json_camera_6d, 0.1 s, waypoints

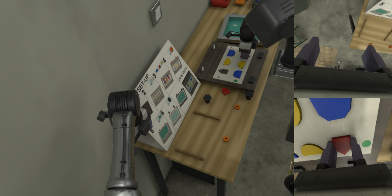R 518 -230 1375, 20 63 75, 46 -74 50, 32. L -26 124 832, 20 63 75, 46 -74 49, 94. Base. Camera 1041, -20 -63 -75
{"right": {"position": [0.518, -0.230, 1.375], "rotation": [-0.867, -0.245, 0.433, 0.457, -0.737, 0.498], "gripper": 0.032}, "left": {"position": [-0.026, 0.124, 0.832], "rotation": [-0.867, -0.248, 0.433, 0.458, -0.740, 0.494], "gripper": 0.094}, "base": [0.000, 0.000, 0.000]}

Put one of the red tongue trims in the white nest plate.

{"right": {"position": [0.518, -0.231, 1.375], "rotation": [-0.871, -0.242, 0.428, 0.451, -0.740, 0.499], "gripper": 0.042}, "left": {"position": [-0.025, 0.124, 0.832], "rotation": [-0.867, -0.248, 0.433, 0.458, -0.740, 0.494], "gripper": 0.094}, "base": [-0.001, 0.000, 0.000]}
